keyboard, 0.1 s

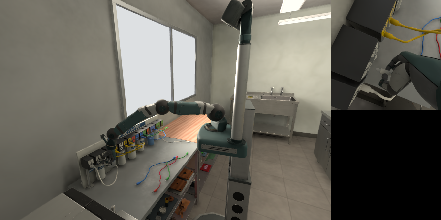R -437 598 908, -63 66 -40, 44 73 51, 0, tips 19 37 105, 19 59 107, 7 45 63. Base. Camera 768, -1 25 97, 100 4 0

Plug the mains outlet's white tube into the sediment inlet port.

> x1 thumb 0 -4 3 index 0 4 3 middle 0 0 -2
